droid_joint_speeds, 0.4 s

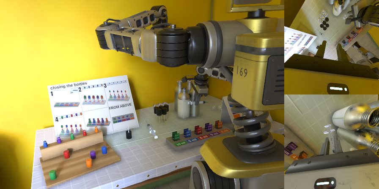R joints 48 7 -54 73 32 -85 -44, 542 -30 869, 29 5 -96, 96 1 29, 15. L joints 95 40 -78 94 -87 95 -168, 492 157 1124, 13 -12 -98, -68 -73 0, 35. Torso joints 474. Base. Camera -532 367 1293, 94 -9 -31, -11 -99 -4

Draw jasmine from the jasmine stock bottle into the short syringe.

[-0.17, 0.09, 0.06, 0.57, -0.57, -0.03, 0.89, 1.00, 0.00, 0.00, 0.00, 0.00, 0.00, 0.00, 0.00, 0.68, 0.000, 0.000, 0.000, 0.000]
